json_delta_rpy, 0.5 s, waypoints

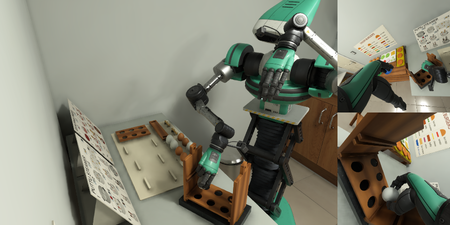R 580 -43 123, 17 -39 -90, 89 45 -3, 35, tips 15 21 124, 24 72 125, 6 70 124, -10 43 56, -22 42 51. L 457 125 512, 0 0 -100, -100 0 0, 96, tips 15 12 123, 21 -106 124, 4 -106 125, -13 -107 122, -28 -104 102. Base. Camera 1245 402 829, -66 -61 -44, -66 75 -4

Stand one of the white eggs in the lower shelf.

{"right": {"position": {"x": 29.4, "y": -3.4, "z": -26.1}, "rotation": {"roll": 0.5, "pitch": -0.2, "yaw": 1.8}, "grip": 0.21, "thumb": {"thumb_x": 1.6, "thumb_y": 15.7, "thumb_z": -3.7}, "index": {"index_x": -1.2, "index_y": -10.1, "index_z": -2.0}, "middle": {"middle_x": -0.1, "middle_y": -6.0, "middle_z": -1.9}, "ring": {"ring_x": -0.5, "ring_y": -0.6, "ring_z": 0.5}, "little": {"little_x": 0.4, "little_y": 0.0, "little_z": 0.1}}, "left": {"position": {"x": -0.5, "y": 0.1, "z": 0.1}}}
